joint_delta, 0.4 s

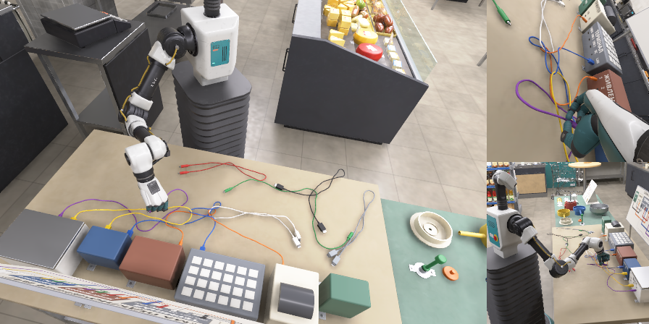R joints 12 42 101 40 -78 -14, 470 -450 42, -9 -23 -97, 94 30 -16, 0, tips 17 38 106, 20 53 108, 6 45 64, -10 43 56, -22 42 51. Torso joints 328. Base. Camera 1049 -466 910, -55 36 -75, 48 87 7

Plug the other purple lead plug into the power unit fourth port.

R659440309524457199500t500505498i500495497m500500499r500500500l500500500 B500500500
